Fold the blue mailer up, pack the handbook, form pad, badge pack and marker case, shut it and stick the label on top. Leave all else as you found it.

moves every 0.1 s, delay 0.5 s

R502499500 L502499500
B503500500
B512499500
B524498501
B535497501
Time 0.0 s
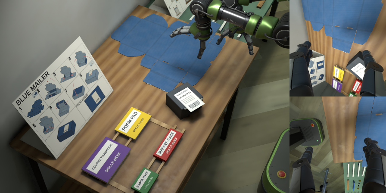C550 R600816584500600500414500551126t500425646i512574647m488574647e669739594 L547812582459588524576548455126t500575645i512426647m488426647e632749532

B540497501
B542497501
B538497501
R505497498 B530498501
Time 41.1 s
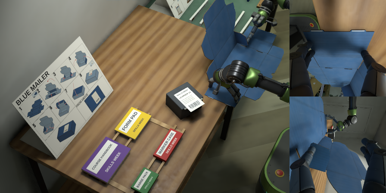C550 R632838634450499414514401493118t500432646i512567647m488567647e720808619 L590860556519596518421504561123t500571645i512428646m488433647e674814505

R500500500 L521496500499515507500t500499500
Lt500499500
hold
hold
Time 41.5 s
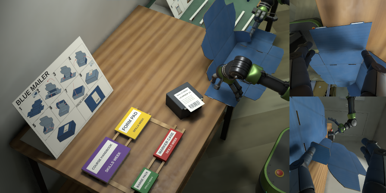C550 R635838640455498411515401495118t500432645i512567647m488567647e718806623 L593855556516598514429502571122t500571645i512430647m488433647e676814504

hold
hold
hold
R501500499 L501500499
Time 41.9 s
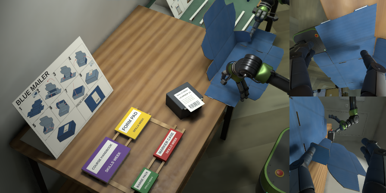C550 R636838640455498411515401495118t500432645i512567647m488567647e718806624 L600853556510599510442497582119t500569646i512432647m488433647e683814501

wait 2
R514502500496506498500 L503500505499507504500t500493500i500507500m500507500
R525503500493513495500 L505500511499513507500t500488500i500512500m500511500
R527503493489520493500 L507500518498520510500t500489500i500511500m500511500
R519501484487524491500 L508500522498524512500t500490500i500510500m500510500
R507500475486525491500 L508500523498526513500i500505501m500505501
R498499468485526491500 L508500524498527513500t500498500i500502500m500502500
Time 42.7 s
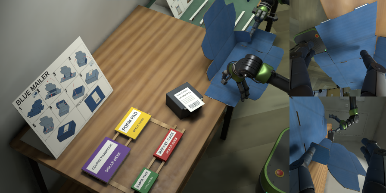C550 R636838640455498411515401494118t500432645i512567647m488567647e718806624 L601853556510599510443497582119t500568646i512432647m488433647e683814501

R492499464485526491500 L508500524498527513500t500495500i500504500m500504500
R490498462485526491500 L508500524498527514500t500485500i500512500m500512500
R491497462485526491500 L508500524498527514500t500498500i500501500m500501500
R495497462485527491500 L508500524499527513500t500503500
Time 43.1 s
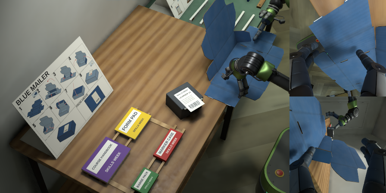C550 R642839639440494420509400501118t500432645i512567647m488567647e727811615 L602853560503600507458494591094t500556646i512445647m488445647e684814501

R504499463486527491500 L508500524498527513500m500495499
R514501464486527491500 L508500525498527513500
R528503465486526491500 L508501528498527513500
R540504466485526491500 L509501533498527513500
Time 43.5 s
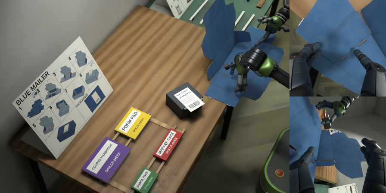C550 R639838628418490444500402517118t500432645i512567647m488567647e742814595 L604853568489599506491493599075t500545646i512453647m488453647e684814501

R550506466485526491500 L508502540499525512500
R554507467485526491500 L507503545499522511500
R554508469486525492500 L506504543499518509500
R551510472487524492500 L505506537499514507500
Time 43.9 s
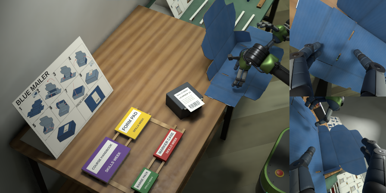C550 R639838617405492471498405533118t500432645i512567647m488567647e758812581 L607853576477597509520496598085t500551646i512449647m488449647e683814502

R544517477489522493500 L504507528499511505500
R534529484490520493500 L503510520500508504500
R518533494492516496500 L502512513
R499532505494511498500 L501515507500503502500
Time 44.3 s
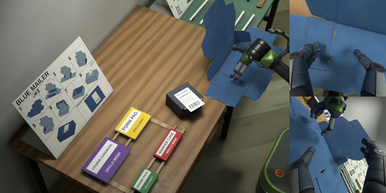C550 R651840608400499496499411546118t500432645i512567647m488567647e776805572 L608854587468594514543501590085t500551646i512449647m488449646e680814504

R484524512496507499500 L500517503
R476515516 L500516500
R478502514498503498500 L500516498
R485489511498503498500 L500516498t500502500
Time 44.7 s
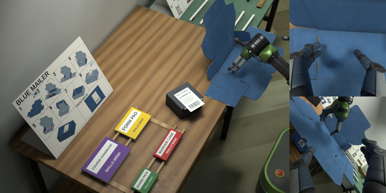C550 R665846601402509520504418556118t500432645i512567647m488567647e798795581 L610856597464592517555506584085t500551646i512449647m488449646e677814508

R491477508496504496500 Lt500502500
R491466508493506494500 Lm500500501
R486460512491508492500 Lt500503500
R478458517490510491500t500502501 Lt500504501
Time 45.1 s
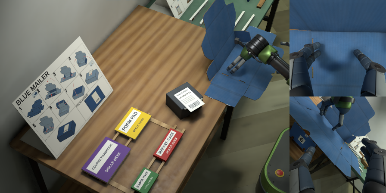C550 R663854603405512529508421560118t500432645i512567647m488567647e795797587 L610859599463591520557505582084t500550646i512449647m488449646e677813509

R471462522489511491500t500504502 Lm500502502
R464470525489512490500 Lt500505501
R459481528489512490500t500508503
R455492530489512490500t500509503
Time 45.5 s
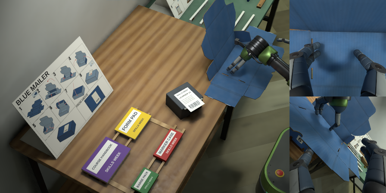C550 R659848607407518532508423564121t500429644i512567647m488567647e793799585 L610859599463590521557505582084t500550645i512449647m488448646e677813509

R456502529489512490500t500510503 Lt500505501
R460512527489512491500t500510503
R467517522491511491500t500510503
R474519517492509493500 Lt500506500
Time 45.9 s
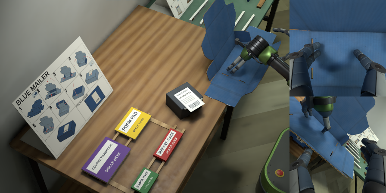C550 R653838612412529538507429570124t500426644i512567647m488567647e787802585 L610859599463590521557505582084t500550645i512449647m488449646e677813509

R482516512495507495500
R489512508497504497500
hold
Rt500503501 Lt500507500
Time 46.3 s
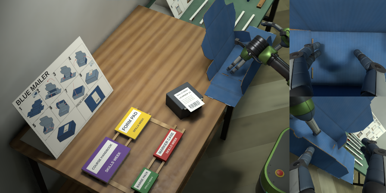C550 R641838620421543544508437577120t500430645i512567647m488567647e769810587 L610859599463590520557505582084t500551646i512449647m488449647e677813509

R492508506
Rt500502501
Rt500501501
Rt500501501
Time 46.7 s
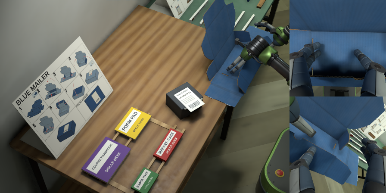C550 R637841623428553545509443582116t500434646i512567647m488567647e760812589 L610859599462590521557505582085t500551646i512449647m488449647e677813509

Rt500500501 Lt500508499m500499500
Lm500499500
Rt500499500 Lm500499500
hold
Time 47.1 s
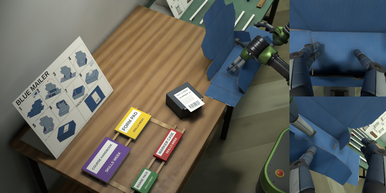C550 R637842624428554543508445583116t500434646i512567647m488567647e759812589 L610859599462590521557505582085t500551646i512449647m488449647e677813509

hold
R499501500502507499500t500499500 Lt500508500
R507494496499511497500 Lt500509500
R519489490496516493500t500498500
R530488484493519491500
R540493479491522488500t500498499
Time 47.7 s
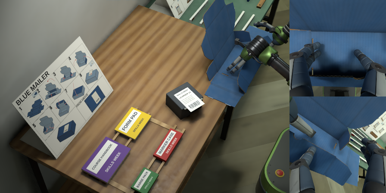C550 R636842624428554543508445583117t500433646i512567647m488567647e759812589 L610859599462590521557505582085t500551645i512449647m488449646e677813509

R544500479490522487500
R547506486489521487500
R547507496490519488500 Lm500498501
R549504509492516490500t500501500
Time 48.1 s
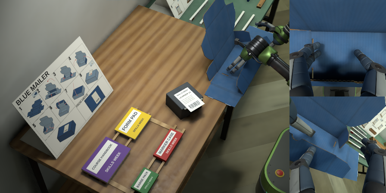C550 R640839622435559549514446583118t500432646i512567647m488567647e761812590 L610859599463591520557505582085t500552645i512449647m488450646e677814509

R549500521494513492500
R548500529495511493500
R545504533495511494500 Lm500497501
R534516532495510494500
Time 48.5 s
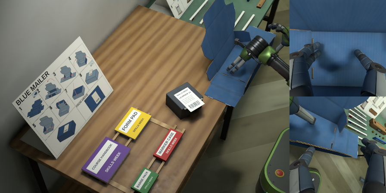C550 R652839616453570554525452584119t500431645i512567647m488567647e765811592 L610859599463591521557505582085t500552645i512449647m488450646e677814509

R522528530496510494500
R511535525497509495500 Lt500509500
R504534521497507496500
R501524513498505497500 Lt500510500
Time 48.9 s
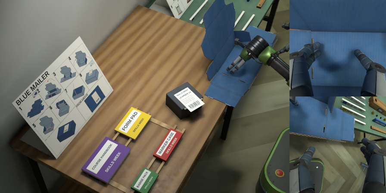C550 R669840622469578554535456583118t500432645i512567647m488567647e774808586 L610859599463591521557505582085t500551645i512449647m488450646e677813509

R499514508 Lt500510499m500497501
hold
hold
Lm500496501
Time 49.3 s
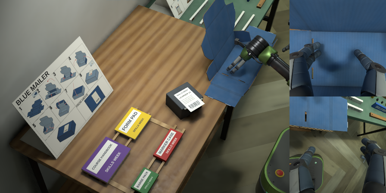C550 R677847630479582553541458581118t500432645i512567647m488567647e773808580 L610859599463590520557505582085t500551646i512449647m488450647e677813509

hold
Lt500510499
hold
L501516499498500499500m500495500
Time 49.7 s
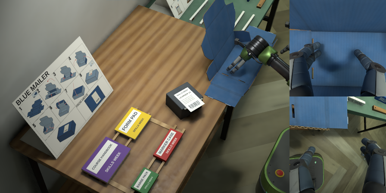C550 R678852633482583552542458580118t500432645i512567647m488567647e771808580 L610859599463591520557505582085t500552646i512449647m488450647e677813509

R498501502
R497502502
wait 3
R499501503499500500500
R495502514496500500500
R491504527491500500500
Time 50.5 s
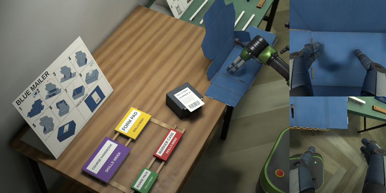C550 R677852633483583552542458580118t500432645i512567647m488567647e771808580 L610859599463591520557505582086t500552645i512449647m488449646e677813509

R482505538485500499500 Lm500495501
R475505543480499499500
R466504541476499500500
R459502534475499500500
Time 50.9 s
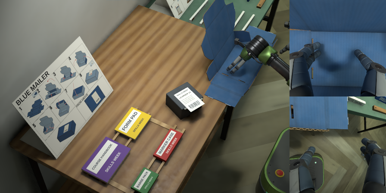C550 R677852633482584552542459581118t500432645i512567647m488567647e770809580 L610859599463591520557505582086t500552645i512449647m488449646e677813509

R453500521475501498500
R450499508476503495500
R452499491478507491500
R457499477480511487500
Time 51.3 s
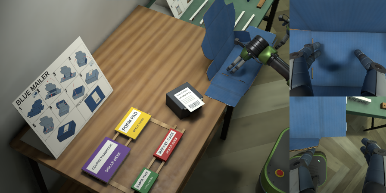C550 R672854643483591539542471586118t500432645i512567647m488567647e758812583 L610859599463591520556505582086t500552645i512449647m488449647e677813509

R467500467484515482500 Lt500509500
R476500461487517479500t500499500
R487500459490518477500
R495500458492519476500
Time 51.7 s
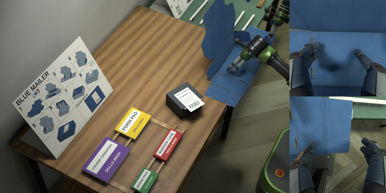C550 R659854649485598514543494590118t500432645i512567647m488567647e738814598 L610859599463591520556505582086t500552645i512449647m488449647e677813509

R502500460493518476500t500498500 Lt500505500m500497501
R506501463494517477500 Lt500497500i500502500m500502500
R508501470495514480500 Lt500492500i500505500m500506500
R508501477497512484500
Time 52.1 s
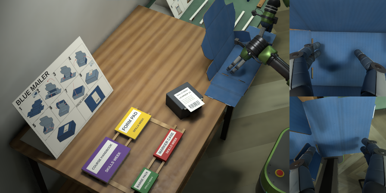C550 R649854640504600497556500583117t500432646i512567647m488567647e726812606 L610859599463591520556505582086t500552646i512449647m488449647e677813509

R506501485498508490500 Lt500494501m500506501
Lt500496501i500501500m500506501
R501501496499501498500 Lt500498501i500499500m500505501
Lt500499501i500498500m500504501
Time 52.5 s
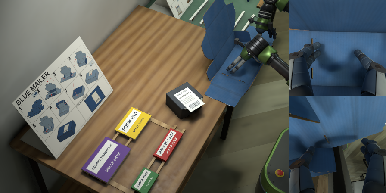C550 R650854627527595487569490571119t500431646i512567647m488567647e722811606 L610859599463591520557505582086t500552645i512450647m488448646e677813509

Rt500500499
Li500498499
Lt500500501m500503501
Li500498500
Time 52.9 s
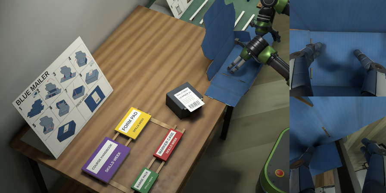C550 R652854622536591482574484565119t500431646i512567647m488567647e721811605 L610859600463591521557504582083t500551645i512453647m488447646e677813509

R500500500t500501500
hold
Lm500502501
R500500500
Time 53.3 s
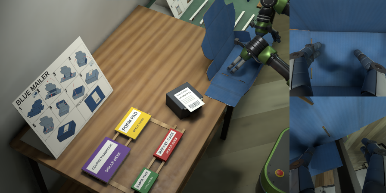C550 R652854622536591481574484566119t500431645i512567647m488567647e721811605 L610859600463591521557504582085t500551645i512451646m488448646e677813509

Rt500500501
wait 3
L499500500500500500500
hold
hold
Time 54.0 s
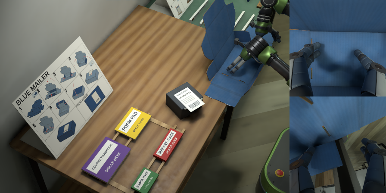C550 R652854622536591481574484566118t500431645i512567647m488567647e721811605 L610859599463591521557504582085t500551645i512450647m488448645e677813509

L500501500
hold
hold
L501499499
hold
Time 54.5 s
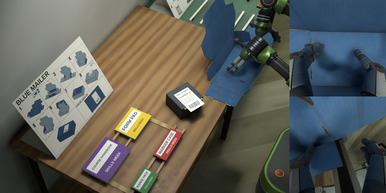C550 R652854622537591481574484566118t500431646i512567647m488567647e721811605 L610859600464591521557504582085t500551646i512450647m488448646e677814509

hold
hold
R497500503502498502500t500501499
R493500506504496504500 L501499499t500503500i500498500m500498501
R489499508506494506500 L501495498498500500500t500510500i500491500m500491501
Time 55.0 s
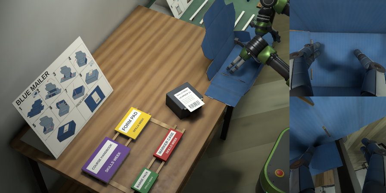C550 R652854622537591481574484566118t500431646i512567647m488567647e721811605 L610859600463591521557504582085t500551646i512450647m488449646e677814509

R487499509507493508500 L501489496t500516500i500485500m500485500
R487498508508492509500t500499500 L500478493499499500500t500514499i500485499m500486499
R487498506508492509500 L497468487500497499500t500509499i500491499
R488497504509492509500 L491462475500494496500
R488496502509492510500 L485462462499491493500m500499500
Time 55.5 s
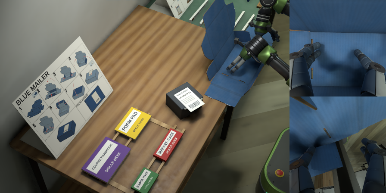C550 R650854623535592484572484567117t500432645i512567647m488567647e721811605 L610859600463591521557504582087t500552646i512449647m488448647e677814509

R488496502509492510500 L480465450498488491500i500499500
R488496501508492510500 L476469442497485489500
R488496502508492509500 L474476438496482487500
R488496501508491509500 L472484436496479484500
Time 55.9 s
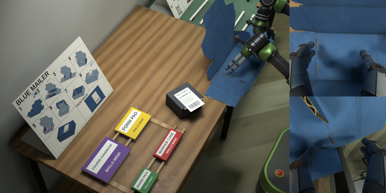C550 R646854626528596494568485572118t500432645i512567647m488567647e720811605 L609852597464591519556505583117t500568645i512434646m488433647e677814508

R489496501509491509500 L473492437495476482500
R489496501509492510500 L473497438495475481500
R489497500508492510500 L473501440494474481500
R489498500508492509500 L472503444494474481500
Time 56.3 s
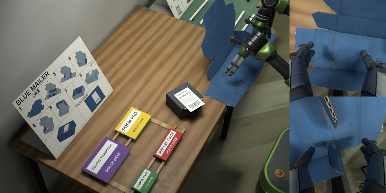C550 R642853627518598505564485576118t500431645i512567647m488567647e721811604 L603841583470595513545501589119t500568645i512433646m488433647e676814507

R489499499508492509500 L466507457494475481500
R489500499508492509500 L459510474494475481500
R489500499509492510500 L450515496494476482500
R489500498508491510500 L445519516495477483500
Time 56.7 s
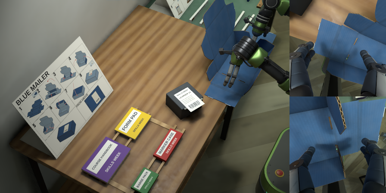C550 R638852628507598516558483580118t500431645i512567647m488567647e723812602 L594839563487599504522499598119t500568645i512433646m488433647e672813507

R490501498509491509500 L449522534495479485500
R490503499508492509500 L460523545496482488500
R492507499507493508500 L483524550497487492500
R495511499505495506500 L504523550
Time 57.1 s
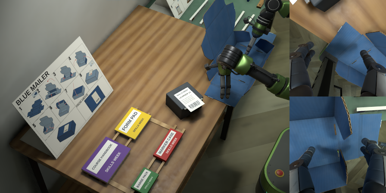C550 R633852628495597525552481583118t500431645i512567647m488567647e725812600 L582842551510599496492505600119t500568645i512433646m488433647e656810510

R498515500 L520523540
R500516500 L526522529
R500517500 L521517516501500501500
R501515500
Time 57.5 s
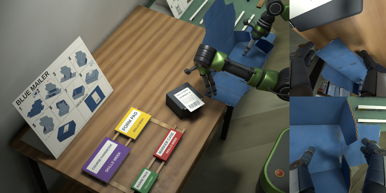C550 R630852628485593532547478586118t500431645i512567647m488567647e728813599 L569848560526597495475512596119t500568645i512433646m488433647e642803516

R501516500t500499501 L505504503
hold
hold
hold
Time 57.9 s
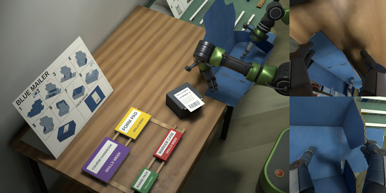C550 R629856628480592534545477587118t500432645i512567647m488567647e730813598 L574855572528596495471514595119t500568645i512433646m488433647e641801521

Rt500497500
hold
Rt500496499
Rt500495499
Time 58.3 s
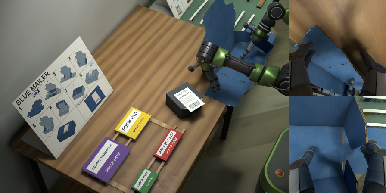C550 R629857628476592531545482588116t500433646i512567647m488567647e730813599 L576857573527596496471513595119t500568645i512433646m488433647e643802521

L498500500
Rt500495499
Rt500494499 L498500501
Rt500494498
hold
Rt500493498
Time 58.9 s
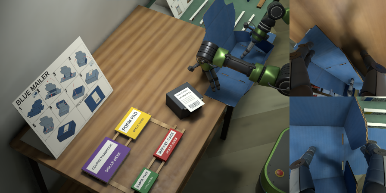C550 R629857628476592530544483588116t500434646i512567647m488567647e730813599 L576857573527596496471513595119t500568645i512433646m488433647e643802521

hold
Rt500493498
L501501493500501502500
Rt500493498 L504502482501502506500
L510501471501503510500
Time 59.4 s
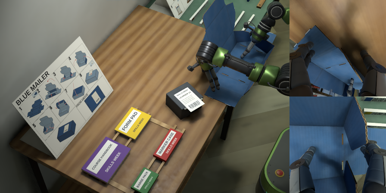C550 R629857628476592530544483588117t500433646i512567647m488567647e730813599 L576857574527596496471513595119t500568645i512433646m488433647e642802521

Rt500493498 L519499464501504514500
Rt500492498 L528494465501505517500
L537489473501506518500
L543485485500508519500
L546484499498510519500
L544486512497512519500
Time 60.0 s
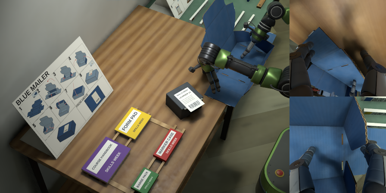C550 R629857628476592530544483588117t500433646i512567647m488567647e730813599 L577857569521598496472510596119t500568645i512433646m488433647e650807516

Rt500492497 L538489525495514520500
L530493535494516520500
Rt500491497 L519497541493517521500
L509501542493518521500
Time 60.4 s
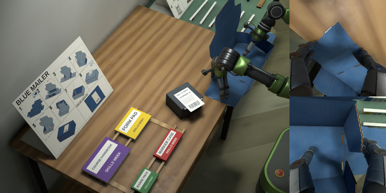C550 R629857628476592530545483588117t500432646i512567647m488567647e730813599 L587854561501600497477504597119t500569645i512433646m488433647e669813508

L499504540493517520500
L494506535494515517500t500501500
L491506528495512514500
L491505519497509510500
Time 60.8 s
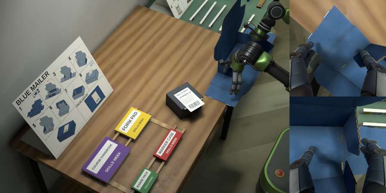C550 R629857628476592530545483588118t500432645i512567647m488567647e730813599 L598851566482598493489505599119t500568645i512433646m488433647e679814504

hold
L498501500500501500500t500501500
L504498489502496494500
Rt500491498 L507496478504491489500t500501500
